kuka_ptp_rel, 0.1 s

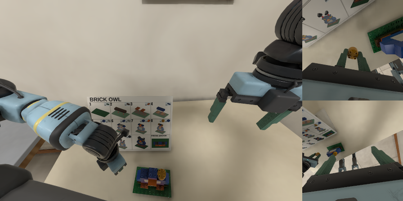R joints 122 39 -63 116 -71 115 -97, 397 -171 359, 0 0 -100, 0 -100 0, 110. L joints 122 46 -119 141 72 -71 64, 310 184 82, 1 -1 -100, -53 -85 0, 30. Torso joints 414. Base. Camera 193 17 569, 74 14 -65, 19 -98 0

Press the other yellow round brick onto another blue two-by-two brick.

R: PTP_REL {A1 0.10, A2 -0.09, A3 0.04, A4 -0.04, A5 0.06, A6 0.06, A7 0.08}
L: PTP_REL {A1 2.89, A2 -2.48, A3 2.39, A4 0.32, A5 4.69, A6 -0.65, A7 -6.73}
L: GRIP(21.1)
